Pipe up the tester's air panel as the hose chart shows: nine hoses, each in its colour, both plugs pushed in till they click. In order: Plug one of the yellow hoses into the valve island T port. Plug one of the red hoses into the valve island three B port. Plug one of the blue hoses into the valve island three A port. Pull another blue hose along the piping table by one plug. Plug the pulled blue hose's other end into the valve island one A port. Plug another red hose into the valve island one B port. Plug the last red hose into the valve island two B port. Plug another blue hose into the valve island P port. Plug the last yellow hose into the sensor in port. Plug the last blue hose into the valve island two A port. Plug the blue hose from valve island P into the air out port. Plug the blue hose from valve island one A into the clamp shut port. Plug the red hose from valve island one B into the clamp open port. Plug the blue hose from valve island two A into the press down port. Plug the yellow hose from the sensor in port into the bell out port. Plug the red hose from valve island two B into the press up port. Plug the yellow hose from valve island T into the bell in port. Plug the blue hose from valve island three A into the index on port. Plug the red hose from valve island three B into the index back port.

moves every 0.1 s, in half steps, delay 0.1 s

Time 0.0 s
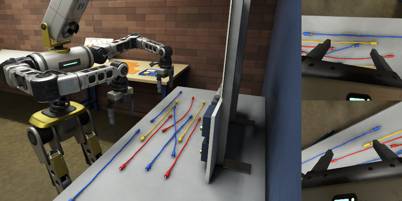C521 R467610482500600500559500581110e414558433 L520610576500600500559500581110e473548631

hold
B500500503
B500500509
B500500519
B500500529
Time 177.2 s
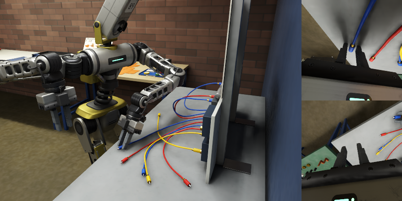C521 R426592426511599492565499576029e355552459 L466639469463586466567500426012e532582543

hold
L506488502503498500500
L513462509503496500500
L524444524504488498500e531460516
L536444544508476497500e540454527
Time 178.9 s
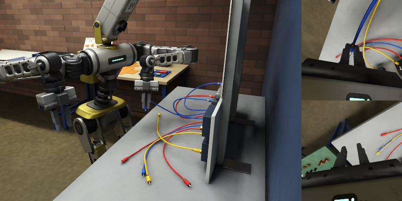C521 R426592426511599492565499576029e355552459 L494608507496596472600503495012e552557567

L559470548505462494500
L566472543502462494500
L572476539500462494500
L576478534495462493500e508484573
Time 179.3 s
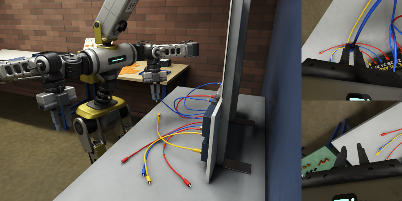C521 R426592426511599492565499576029e355552459 L508600518508597476596499526012e556552584

L579480528492464493500e502488571
L580482524491464492500e502496571
L583484524491464492500e496496563
L583482524491464492500
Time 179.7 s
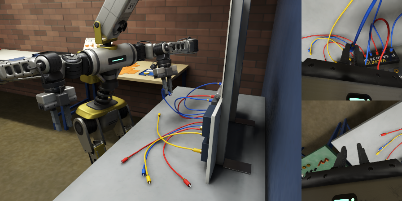C521 R426592426511599492565499576029e355552459 L523597524518595474587497549012e557551596

L581482525491462492500
L581482525491462492500
L583484524491464492500
L583484527491464492500
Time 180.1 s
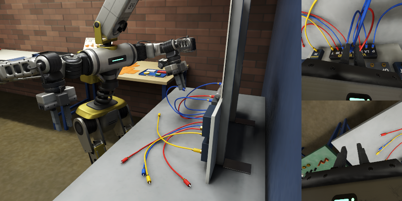C521 R426592426511599492565499576029e355552459 L543593530531591474568497573012e555551610

L584486525491464492500
L587492522492466491500
L582506513494472492500
L571526498495482496500
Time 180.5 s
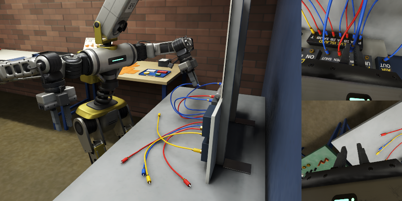C521 R426592426511599492565499576029e355552459 L559590534541588478550499587012e553552616

L557536489497490497500
L542538486
L525526490
L510512495
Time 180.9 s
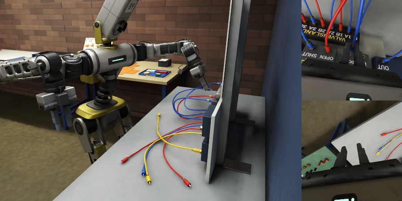C521 R426592426511599492565499576029e355552459 L572598532545587480541500591012e554556615

hold
hold
hold
L510500498e500492497
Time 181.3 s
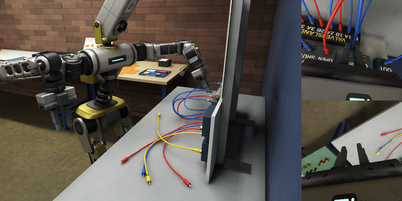C521 R426592426511599492565499576029e355552459 L573598532545587479541500591012e554556615

L521500494
L523498491502500501500
L521500491
L518500494
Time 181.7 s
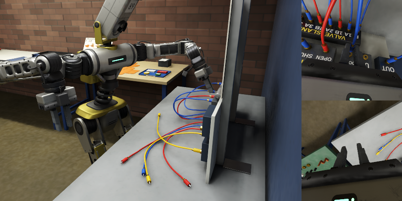C521 R426592426511599492565499576029e355552459 L577598531545587480542499591012e554555614

L515500495
L517498493
L517500493
L518500492498500499500
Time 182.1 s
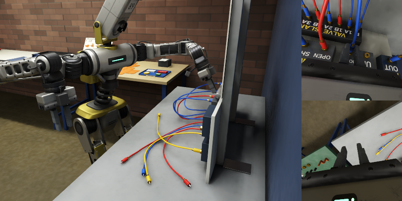C521 R426592426511599492565499576029e355552459 L580598530544587480541499591012e554555613

L522500490497500497500
L526500488497500495500
L530500486495500493500
hold
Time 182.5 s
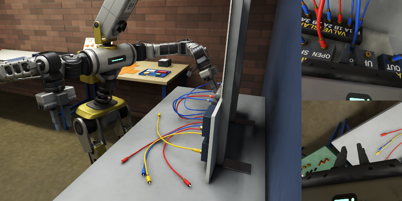C521 R426591427511599492565499576029e355552459 L582598529544587480542499591012e555556611

hold
L514500493498500496500
L505500497498500499500
L501500498
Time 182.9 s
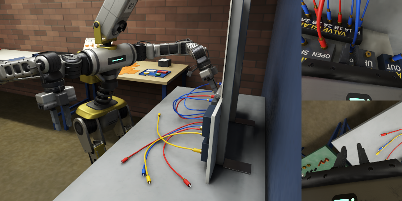C521 R426592426511599492565499576029e355552459 L582598529544588480542499591012e555555612

L498500499
L498500499
hold
hold
L498500499500500500516
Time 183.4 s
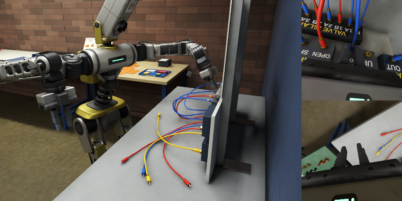C521 R426592426511599492565499576029e355552459 L582598529545587480542500591012e555556612

hold
hold
hold
R508500509501494498500 L493488505
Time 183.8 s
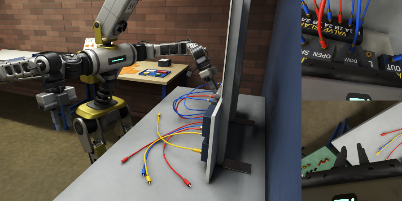C521 R426592426511599492565499576029e355552459 L581598529545587480542500591028e555556612

R522502524501486496500 L482468508
R540502540501476496500 L464452517500502503500
R552504553502468494500 L442446527505506507500
R557504560504464493500 L434454543508510512500e488474532
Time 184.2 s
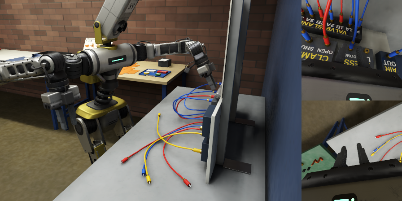C521 R431592431513599493558498582029e357553458 L577592531544587479542500591028e554554614

R555504561502464491500 L438468565511512515500e481482552
R557502563502464491500 L456486584510514516500
R560502562504462493500 L480502596510514516500
R560504562504462493500 L497512601510512516500
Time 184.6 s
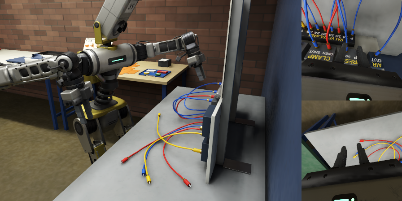C521 R443593444520598500534494594029e362555452 L565585543534592482550499587028e550551624

R558506564504464493500 L503516603511512515500
R557504563502464491500 L505516602509512513500
R557504563502464491500 L505516602509512513500
R556504564505462491500e560516470 L506514600509512513500
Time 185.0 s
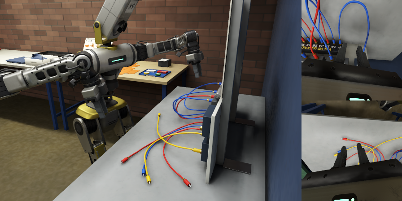C521 R457594459525597509503490599029e377561443 L565588568522597486559499581028e536556645

R553504567504462493500 L505514595509510513500
R552502566504464493500 L504512581506508511500
R550504567504464493500 L503508561505506510500
R549504569502464491500 L501504538503504505500
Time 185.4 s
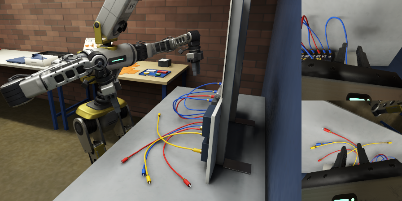C521 R467594472526595517478488597029e388564438 L566591585513599489564500577028e528558652

R546504572502464491500 L501502514
R545504573505462491500
R542504574505462491500
R541504575504464493500 L500500500
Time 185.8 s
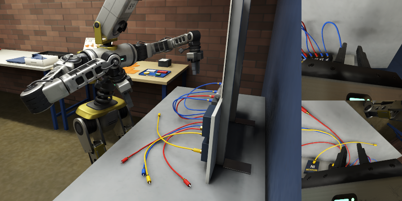C521 R477595487526593526452489587029e406569436 L567591590510599490565501576028e526558654

R540502577502464491500
R540502577502464491500
R538502578504464493500
R537504580504464493500
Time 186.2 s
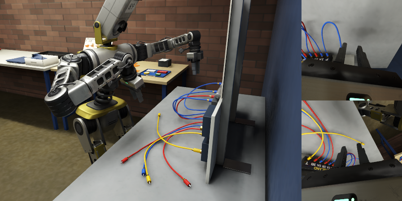C521 R486596503522591535430490570029e425572438 L567591590510599491565500576028e526558654

R535504578504462490500
R537506577504462490500
R538508578504464493500
R537516580504464493500
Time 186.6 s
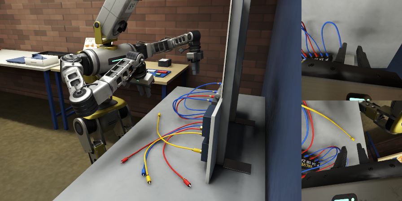C521 R494597520517589543412494548029e442575444 L567591590510599491565500576028e526558654

R538524581502466491500
R538538575502470491500
R535552567502474494500
R529566555503480497500e528530540
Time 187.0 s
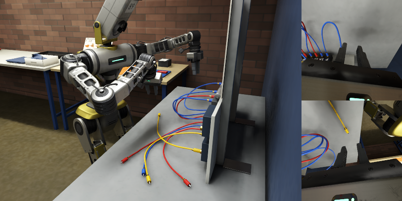C521 R503604539509587548402498522029e459580458 L567591590510599491565500576028e526558654

R523576541503490497500e514532530
R518584529500496497500
R516586522
R514578517
